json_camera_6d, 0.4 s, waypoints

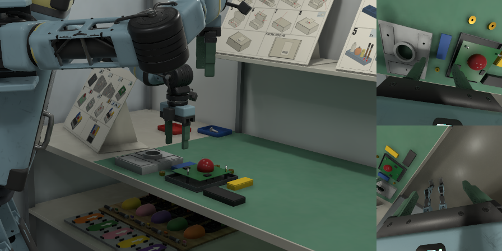R 37 -131 1362, -2 97 23, 14 23 -96, 110. L -35 52 1871, -2 97 24, 68 19 -71, 64. Base. Camera 1362, 2 -97 -23
{"right": {"position": [0.037, -0.131, 1.362], "rotation": [0.990, -0.014, 0.141, 0.140, 0.235, -0.962], "gripper": 0.110}, "left": {"position": [-0.035, 0.052, 1.871], "rotation": [0.734, -0.152, 0.662, 0.679, 0.191, -0.709], "gripper": 0.064}, "base": [0.000, 0.000, 0.000]}

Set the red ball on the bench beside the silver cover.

{"right": {"position": [0.037, -0.131, 1.362], "rotation": [0.990, -0.014, 0.141, 0.140, 0.235, -0.962], "gripper": 0.110}, "left": {"position": [0.050, 0.069, 1.797], "rotation": [0.728, -0.153, 0.668, 0.685, 0.189, -0.704], "gripper": 0.064}, "base": [0.000, 0.000, 0.000]}
